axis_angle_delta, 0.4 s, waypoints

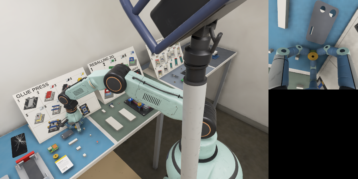R 601 212 0, 0 0 -100, 95 -33 0, 21, tips 0 -20 132, 16 9 132, -15 9 131. Base. Camera -145 566 839, 51 -62 -59, -78 -63 -1

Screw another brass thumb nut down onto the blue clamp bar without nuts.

position: 0.0 0.0 0.0; gripper: 0.6; thumb: 0.0 0.4 -0.2; index: -0.5 -0.3 -0.3; middle: 0.5 -0.3 -0.3
